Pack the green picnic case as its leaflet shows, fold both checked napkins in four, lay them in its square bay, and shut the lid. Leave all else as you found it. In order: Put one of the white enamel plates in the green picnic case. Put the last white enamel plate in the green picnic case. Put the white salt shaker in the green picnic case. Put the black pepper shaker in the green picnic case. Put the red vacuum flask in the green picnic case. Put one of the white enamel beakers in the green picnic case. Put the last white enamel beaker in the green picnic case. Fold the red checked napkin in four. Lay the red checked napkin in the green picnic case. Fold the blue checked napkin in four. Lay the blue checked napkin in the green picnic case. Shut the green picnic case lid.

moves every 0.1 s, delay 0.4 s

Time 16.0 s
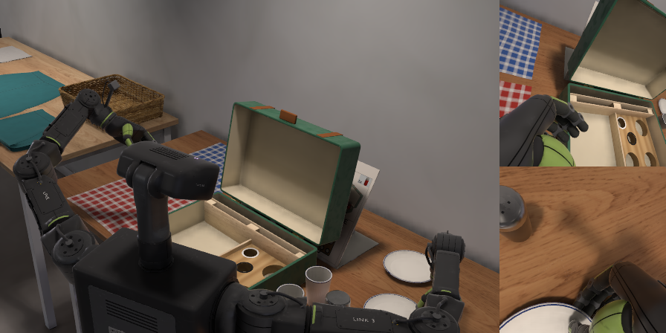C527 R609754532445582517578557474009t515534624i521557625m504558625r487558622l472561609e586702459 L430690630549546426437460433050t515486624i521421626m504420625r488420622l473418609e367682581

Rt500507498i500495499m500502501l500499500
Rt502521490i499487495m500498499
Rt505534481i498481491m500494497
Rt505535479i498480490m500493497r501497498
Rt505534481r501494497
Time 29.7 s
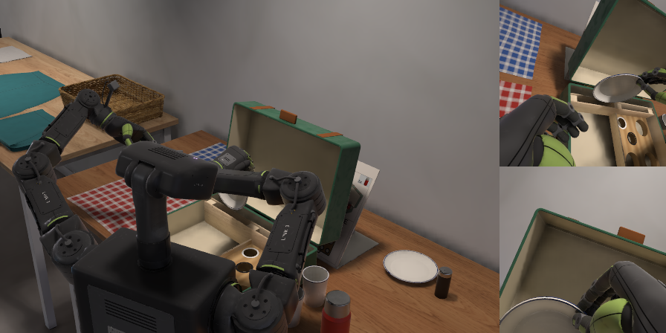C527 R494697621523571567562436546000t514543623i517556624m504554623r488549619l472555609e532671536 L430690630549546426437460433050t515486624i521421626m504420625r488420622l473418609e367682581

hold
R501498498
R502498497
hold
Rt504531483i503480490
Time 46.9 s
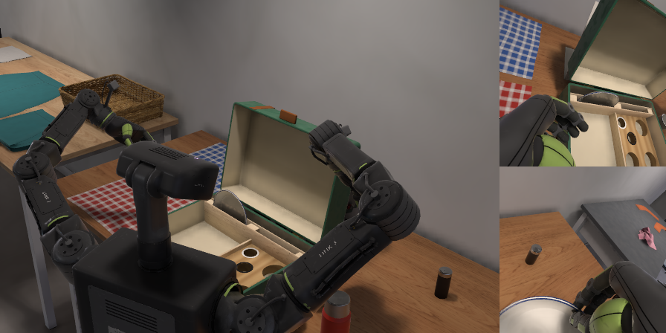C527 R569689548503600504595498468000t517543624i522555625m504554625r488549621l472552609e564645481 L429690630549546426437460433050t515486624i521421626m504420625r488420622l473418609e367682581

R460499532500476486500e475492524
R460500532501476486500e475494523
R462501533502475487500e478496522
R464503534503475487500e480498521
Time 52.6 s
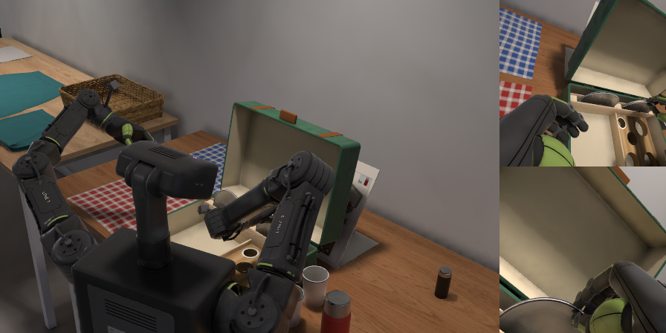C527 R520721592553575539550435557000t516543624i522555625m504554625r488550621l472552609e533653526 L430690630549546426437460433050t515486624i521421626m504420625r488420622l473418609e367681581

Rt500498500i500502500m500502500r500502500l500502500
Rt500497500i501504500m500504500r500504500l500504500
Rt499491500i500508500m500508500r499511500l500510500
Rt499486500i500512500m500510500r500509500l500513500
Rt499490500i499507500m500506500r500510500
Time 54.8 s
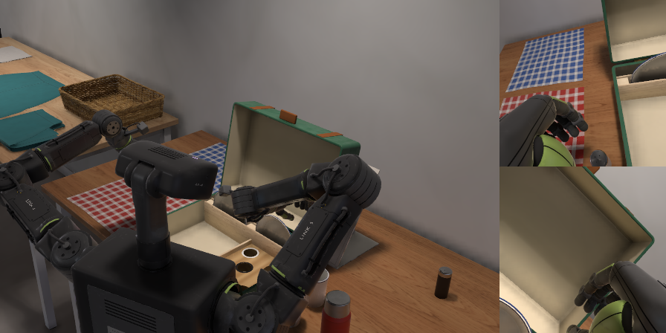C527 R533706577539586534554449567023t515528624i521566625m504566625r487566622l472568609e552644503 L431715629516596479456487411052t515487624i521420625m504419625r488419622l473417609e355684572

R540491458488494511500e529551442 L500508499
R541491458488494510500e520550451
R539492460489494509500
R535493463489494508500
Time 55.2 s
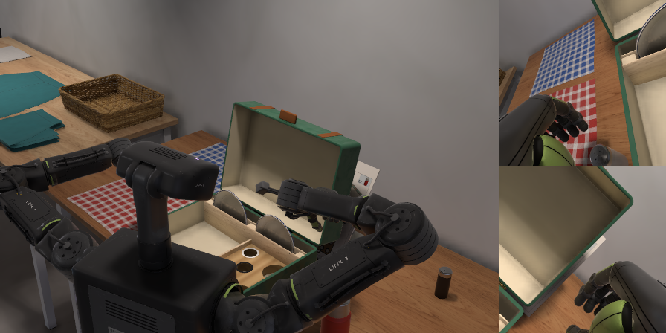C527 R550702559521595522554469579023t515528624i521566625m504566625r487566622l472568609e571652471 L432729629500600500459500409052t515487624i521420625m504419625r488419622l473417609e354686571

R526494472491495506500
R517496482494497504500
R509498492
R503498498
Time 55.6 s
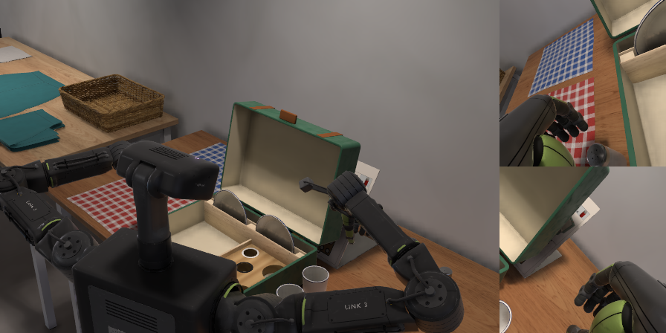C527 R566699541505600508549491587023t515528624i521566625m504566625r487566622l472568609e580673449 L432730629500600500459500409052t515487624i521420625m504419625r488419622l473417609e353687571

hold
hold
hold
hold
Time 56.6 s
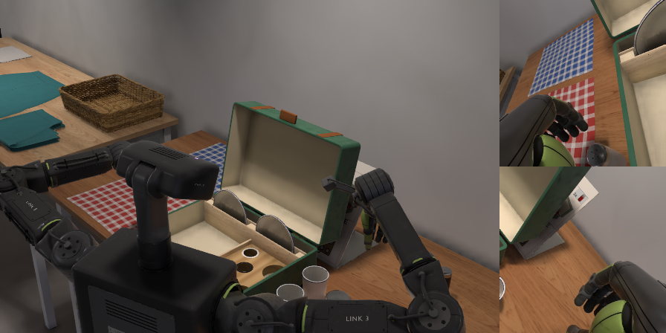C527 R572698534500600501546499589023t515528624i521566625m504566625r487566622l472568609e581679444 L432730629500600500459500409052t515487624i521420625m504419625r488419622l473417609e353687571

L500511500500500501500
L500515500
L500516500
L500514499
L500510499
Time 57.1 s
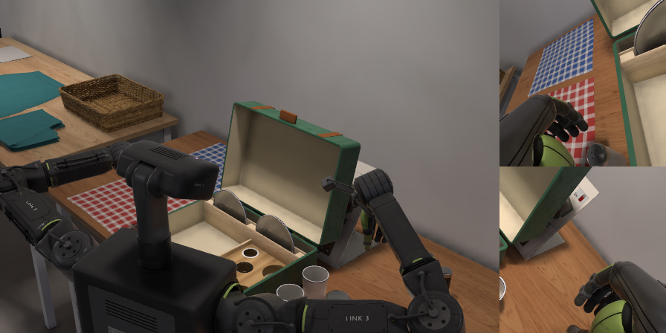C527 R572698534500600501546499589023t515528624i521566625m504566625r487566622l472568609e581679444 L432730629500600500459500409052t515487624i521420625m504419625r488419622l473417609e353687571

L500505499
hold
hold
L500499500t500494500i500506500m500506500r500506500l500505500
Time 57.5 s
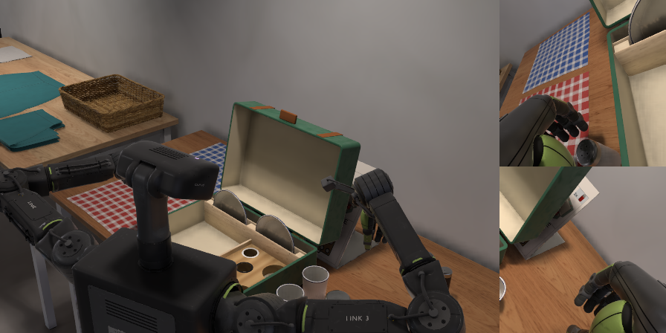C527 R572698534500600501546499589023t515528624i521566625m504566625r487566622l472568609e581679444 L432737629499600500459499409052t515487624i521420625m504419625r488419622l473417609e353688571

Lt500488500i500512500m500512500r500512500l500511500
Lt500488500i500512500m500512500r500512500l500511500
Lt500490500i500513500m500512500r500512500l500511500
Lt500491500i500506500m500505500r500505500l500504500
Lt500498499i500502499m500501499r500505500l500506500
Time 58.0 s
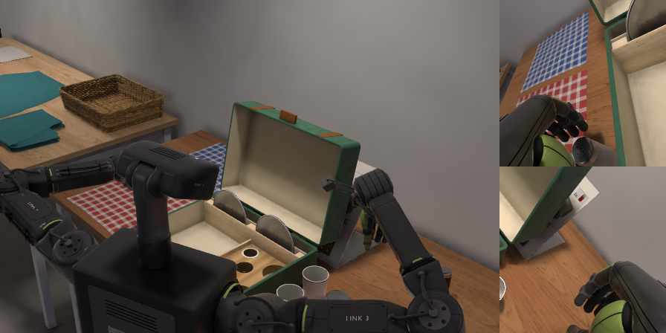C527 R572698534500600501546499589023t515528624i521566625m504566625r487566622l472568609e581679444 L432739629499600500459499409049t515485624i521421626m504421625r488420622l473419609e353689571

Lt501490497i500504498m500502498
Lt501483495i499509497m500505498
Lt501486496i499507498m500504499
Li499509498m500506499r500502500l500502500
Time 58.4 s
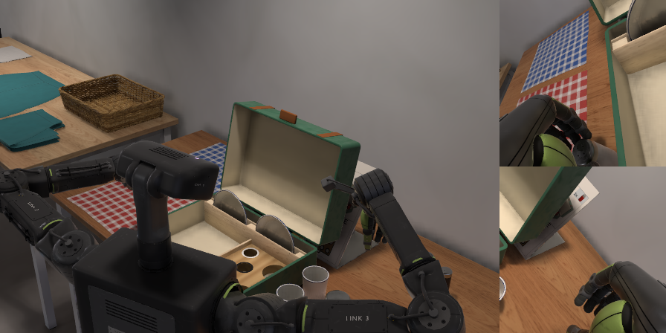C527 R572698534500600501546499589023t515528624i521566625m504566625r487566622l472568609e581679444 L432739629499600500459500409027t515476625i521434626m504433626r488435622l472432610e353689571

Lt501487497i500509498
Lm501506498
hold
hold
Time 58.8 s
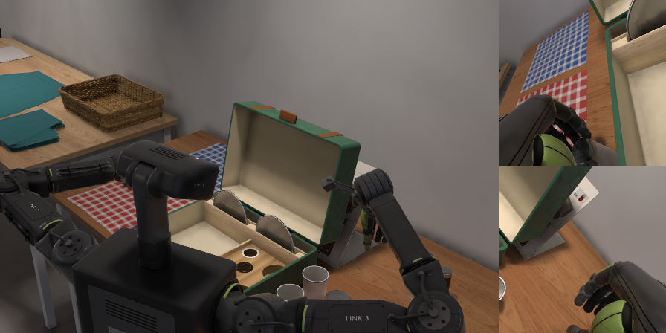C527 R572698534500600501546499589023t515528624i521566625m504566625r487566622l472568609e581679444 L432739629499600500459499409025t515473624i521434625m504432625r488438622l472436609e353689571

L500493500
L500486500501499500500
L503474501501496500500
L508463502500492500500
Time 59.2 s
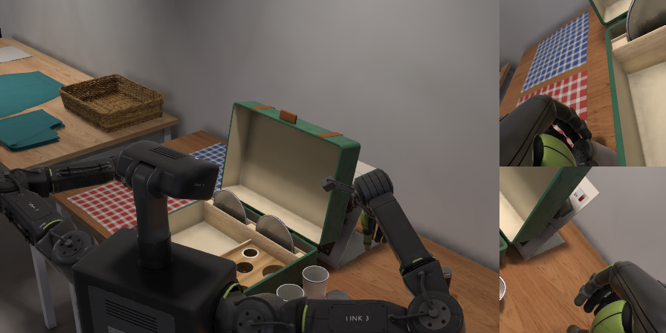C527 R572698534500600501546499589023t515528624i521566625m504566625r487566622l472568609e581679444 L432739629499600500459500409025t515474624i521435626m504433625r488440622l472438609e353689571

L515454507500486500500t501484495i499509497m500506498e522475514
L522451510500479500500t502482495i499510497e534467519
L528452509500476500500t502480494i499511497m500507498e542463519
L533457504500476500500e547464517
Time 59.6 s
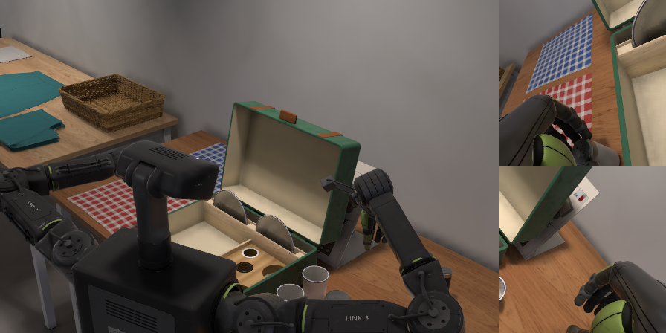C527 R572698534500600501546499589023t515528624i521566625m504566625r487566622l472568609e581679444 L432735629499600501460500408025t515474624i521435625m504433625r488440622l472438609e354687572

L538470493500479500500e548469514
L543484481500484500500e547475511
L546495472500489500500e546480508
L549501466501491500500e547483506
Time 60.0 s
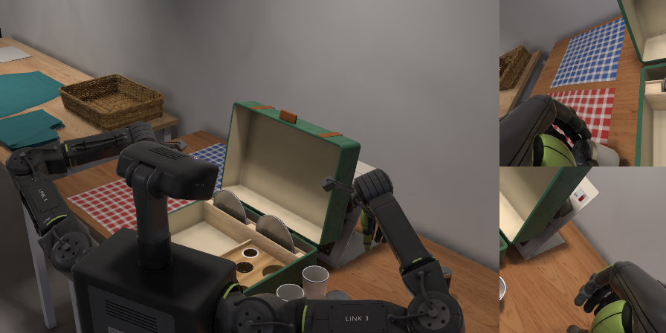C527 R572698534500600501546500589023t515528624i521566625m504566625r487566622l472568609e581679444 L441714633500600500488500401024t515473624i521435625m504433626r488440622l472438609e367675579

L549504464500492500500e550487505
L549504464500492500500e553489502
L549504464500492500500e556490498
L549505464500492500500e558493494
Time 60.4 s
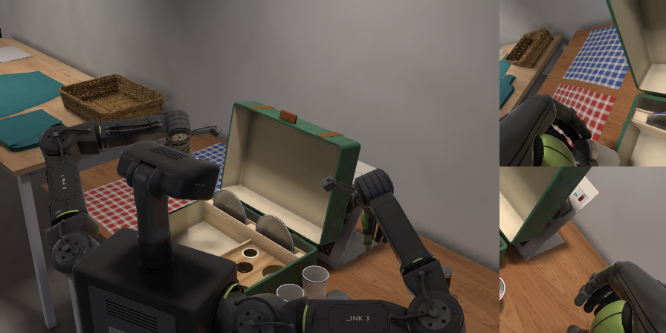C527 R572698534500600501546500589023t515528624i521566625m504566625r487566622l472568609e581679444 L459706626500600500513500401024t515473624i521434626m504432626r488440622l472438609e387663583

L548506465500492499500e558493489
L546510467500492499500e556491483
L538516474500493500500e548498485
L528524481500494500500e539509491
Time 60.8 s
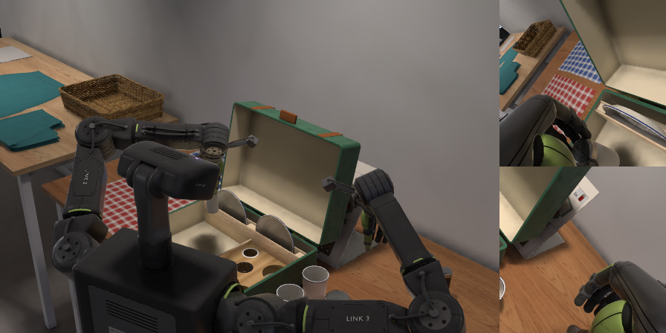C527 R572698534500600501546500589023t515528624i521566625m504566625r487566622l472568609e581679444 L481708610499600500526500403024t515473624i521434626m504432626r488440622l472438609e410658584

L516529490499496499500e524514498
L506529496t501481495m501508497
L500523499
L499514499500500500500
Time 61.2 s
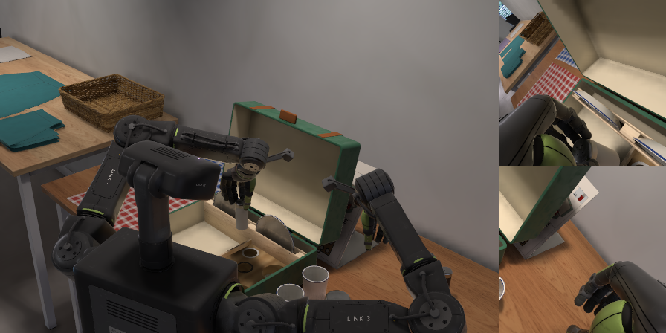C527 R572698534500600501546500589023t515528624i521566625m504566625r487566622l472568609e581679444 L499712598499600500536501407024t515473624i521434626m504432626r488440622l472438609e434656578

L499506499
L499501500
hold
hold
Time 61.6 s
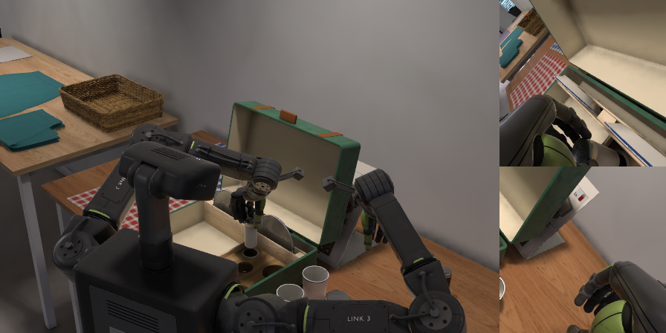C527 R572698534500600501546500589023t515528624i521566625m504566625r487566622l472568609e581679444 L505725594499600499541500409024t515473624i521434626m504432626r488440622l472438609e440661579

hold
hold
hold
L497498499
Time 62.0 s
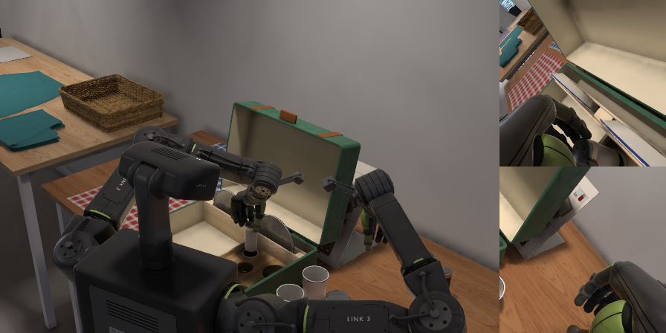C527 R572698534500600501546499589023t515528624i521566625m504566625r487566622l472568609e581679444 L505727594499600499541500409024t515473624i521434626m504432626r488440622l472438609e441662579

hold
L498499500
L499499500
hold
L499500499
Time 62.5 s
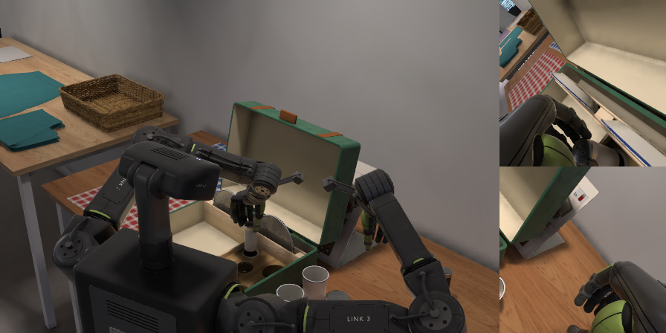C527 R572698534500600501546500589023t515528624i521566625m504566625r487566622l472568609e581679444 L505727594499600499541500409024t515473624i521434626m504432626r488440622l472438609e441662579

L499502499
L499503499499500499500
L499503499498500499500
L499504499
L499504500
L499504500
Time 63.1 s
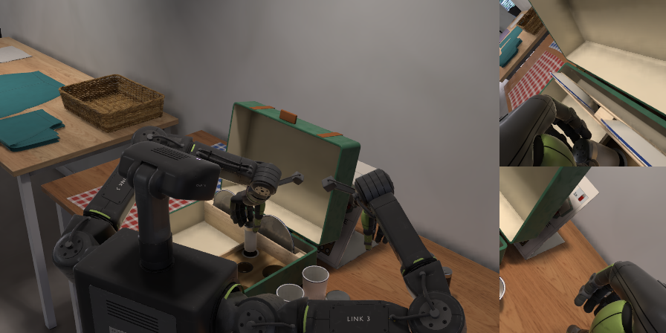C527 R572698534500600501546500589023t515528624i521566625m504566625r487566622l472568609e581679444 L505727594499600499541500409024t515473624i521434626m504432626r488440622l472438609e441663579

L499505500
L499505499
L499504499
L499504500
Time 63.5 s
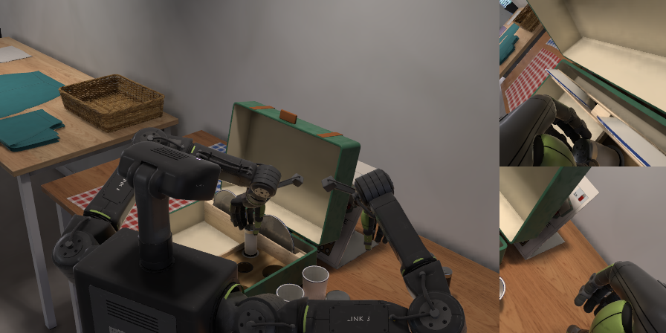C527 R572698534500600501546500589023t515528624i521566625m504566625r487566622l472568609e581679444 L505730594500600497541498409024t515473624i521434626m504432626r488440622l472438609e441664580

L499505500
L499505500
L498505499
L498504499
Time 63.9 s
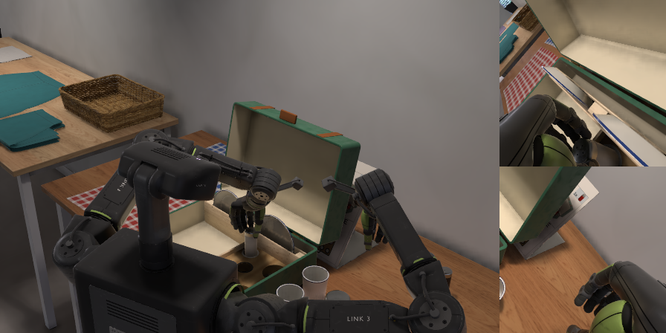C527 R572698534500600501546500589023t515528624i521566625m504566625r487566622l472568609e581679444 L505732594500600497541498409024t515473624i521434626m504432626r488440622l472438609e441665580

L499504500
L499504500
L499505499
L499505499
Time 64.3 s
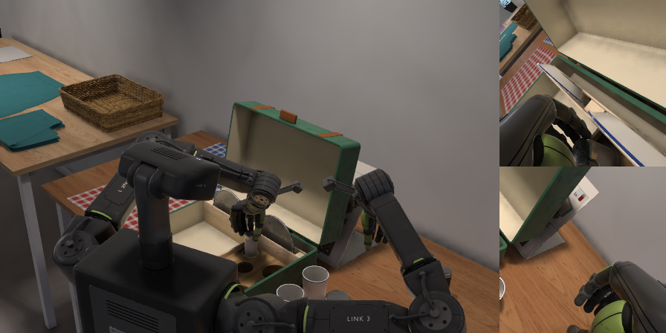C527 R572698534500600501546500589023t515528624i521566625m504566625r487566622l472568609e581679444 L505735594500600497541498409024t515473624i521434626m504432626r488440622l472438609e441667581

L499505500
L498499500
L498498500
hold
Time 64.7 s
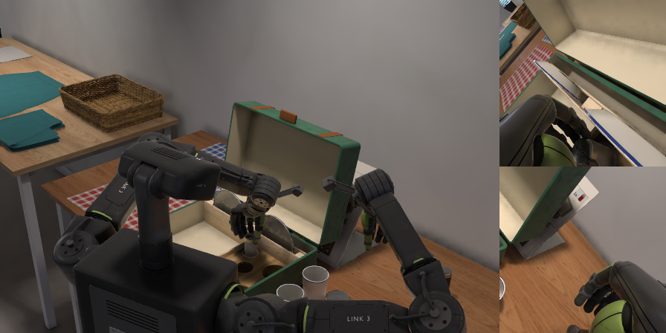C527 R572698534500600501546500589023t515528624i521566625m504566625r487566622l472568609e581679444 L505737594500600497541498409024t515473624i521434626m504432626r488440622l472438609e442668581

hold
hold
hold
Lt501488497i500507498m500505498
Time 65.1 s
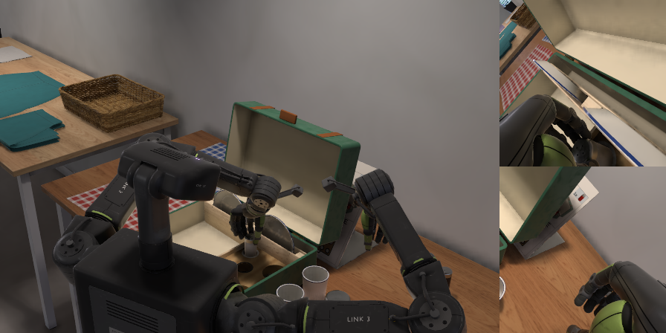C527 R572698534500600501546499589023t515528624i521566625m504566625r487566622l472568609e581679444 L505737594500600498541498409024t515473624i521435626m504433625r488440622l472438609e442668581

Lt500498500i500501500m500501500
Lt500502500i500498500m500498500r500498500l500498500
Lt500503500i500496500m500496500r500496500l500496500
Lr500496500l500496500
Lt500502500
Lm500501500
Li500499500r500497500l500497500
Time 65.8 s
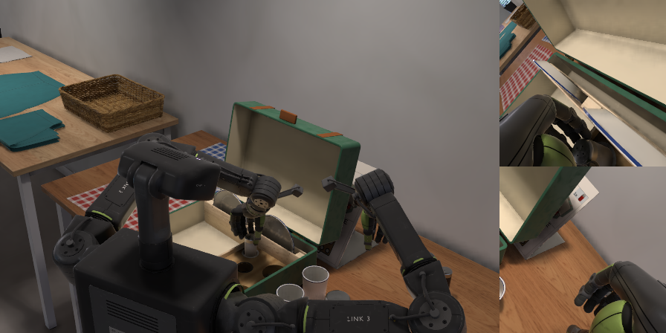C527 R572698534500600501546500589023t515528624i521566625m504566625r487566622l472568609e581679444 L505737594500600497541498409027t515475625i521434626m504432626r488439622l472437609e442668581

Lt500499500r500494500l500493500
Ll500494500
hold
R501500501500502500500t500489500i500510500m500510500r500511500l500511500 L498496500t500499500i500501500l500500499
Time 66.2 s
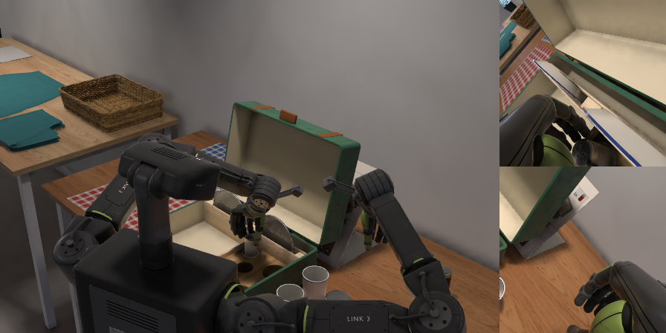C527 R572698534500600501546500589023t515528624i521566625m504566625r487566622l472568609e581679444 L505737594500600497541498409033t515478624i521431626m504429625r488435622l472433610e442668581

R507503503500507500500t500485500i500514500m500514500l501513500 L498489499l500501500
R517507507500515500500r500511499l501511499 L496480500
R529512513500525500500r500506499l500506499 L490471502500502500500
R537516517499532499500 L480467505500505500500
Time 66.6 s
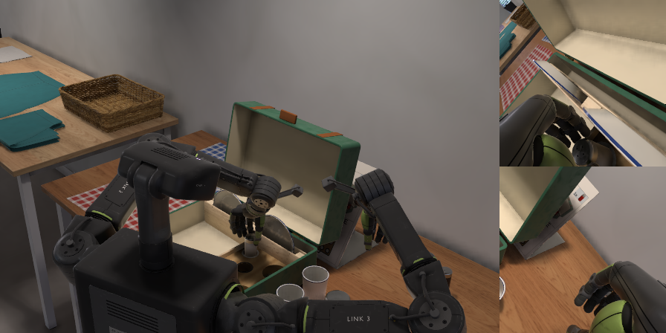C527 R572698534500600501546499589024t515528624i521567625m504567625r487567622l472569609e581679444 L505737594500600497541498409032t515477624i521430626m504430625r488429622l472427609e442668581

R542517519499536499500 L465469509500509500500
R544518520500538499500e499481533 L452474512500513500500e442483507
R544519520500539499500 L445477513500516500500e432488505
R545519520500539499500 L442477511500517500500e427494501
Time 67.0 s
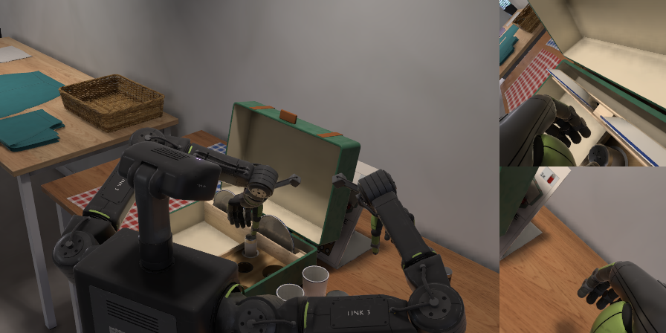C527 R582703538499600501569500572051t515514624i521580625m504580625r487580621l473582609e581677447 L503728594500600498539498408031t515476624i521431626m504430625r488429622l472428609e439664581

R546519519500539499500 L442475507500519500500e424500495
R545519519500538499500 L445473503500520500500
R542519518500536499500 L447474500500520500500
R538520517500532499500 L447475500500520500500
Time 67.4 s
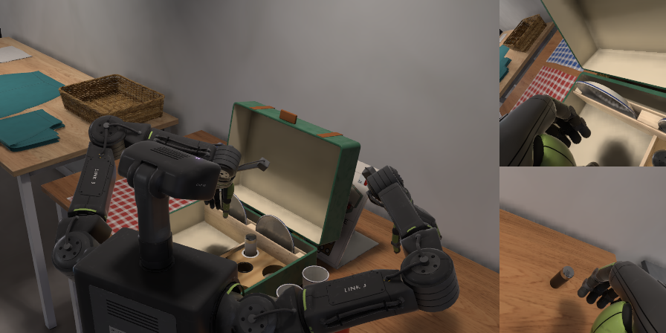C527 R599710546499600500595501532052t515513624i521580625m504580625r487581621l472583609e581670461 L485718599500600498522498403031t515476624i521431626m504430625r488429622l472428609e415658584

R529522513500525499500 L445479504500520500500
R520523509500518499500 L442484508500519500500
R511520504500510499500 L442488510500517500500e447536473
R504514501500504499500 L447490511500515501500e458532474
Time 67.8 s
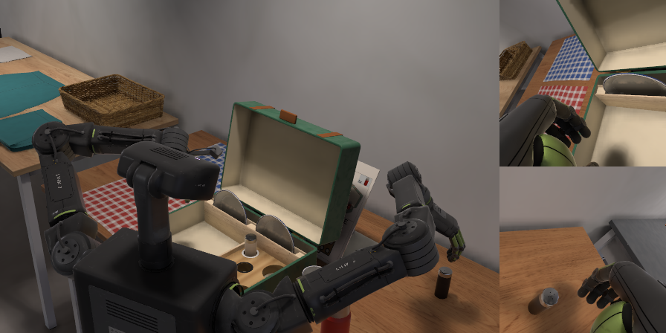C527 R621720555499600500596501471052t515513624i521580625m504580625r487581621l472583609e578669484 L459706601500600498490498401031t515476624i521431626m504430625r488429622l472428609e383660580

R501506499 L460492508500511501500
L474495505500507501500
L488497502
L497499500500501500500
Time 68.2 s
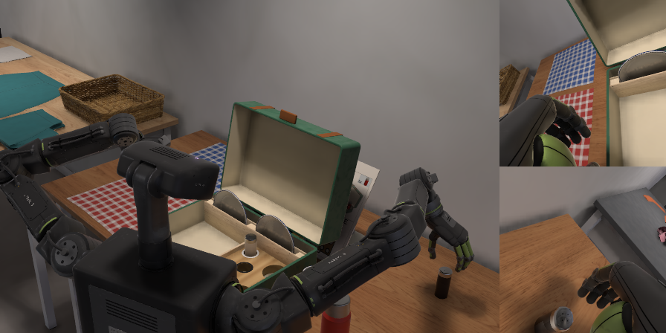C527 R628729558499600499587500450052t515513624i521580625m504580625r487581621l472583609e575676500 L435700605500600499463499407031t515476624i521431626m504430625r488429622l472428609e356674570

hold
hold
hold
hold
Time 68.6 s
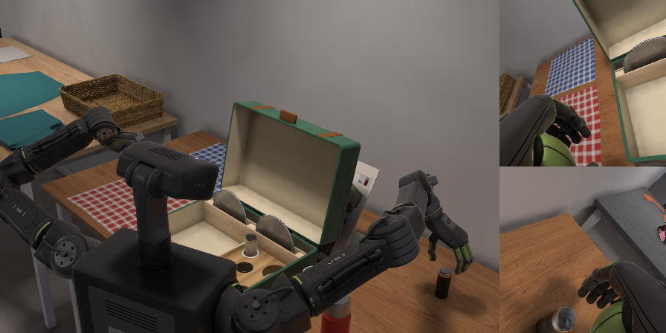C527 R628730558500600500586500450052t515513624i521580625m504580625r487581621l472583609e575677501 L426698608500600499455499411031t515476624i521431626m504430625r488429622l472428609e349682564

L501499498
hold
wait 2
R501504500
R502509501501500500500
